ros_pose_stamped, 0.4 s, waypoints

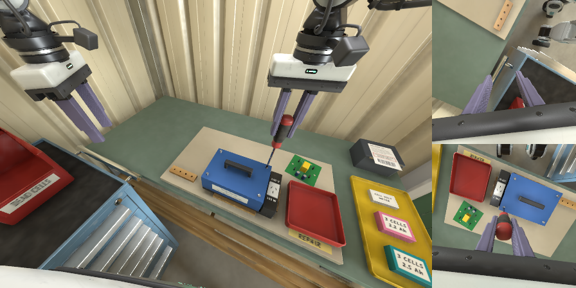R 456 -117 260, 0 -1 -100, 9 100 -1, 29. L 400 350 257, 1 0 -100, -94 -34 0, 54. Base. Head 8 45. Camera 150 11 498, 70 10 -71, 14 -99 0
right_pose: {position: {x: 0.4565, y: -0.1171, z: 0.2597}, orientation: {x: 0.045, y: 0.999, z: -0.003, w: 0.001}}
right_gripper: {position: 0.0286}
left_pose: {position: {x: 0.3996, y: 0.3500, z: 0.2565}, orientation: {x: 0.820, y: -0.573, z: 0.004, w: 0.000}}
left_gripper: {position: 0.0535}
base: {forward: 0.0000, left: 0.0000, turn_left: 0.000}
head: {pan: 0.138, tilt: 0.787}

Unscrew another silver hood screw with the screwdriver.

right_pose: {position: {x: 0.4565, y: -0.1191, z: 0.2558}, orientation: {x: -0.424, y: 0.905, z: -0.002, w: -0.002}}
right_gripper: {position: 0.0000}
left_pose: {position: {x: 0.4004, y: 0.3500, z: 0.2568}, orientation: {x: 0.820, y: -0.573, z: 0.004, w: 0.000}}
base: {forward: 0.0001, left: 0.0000, turn_left: 0.000}
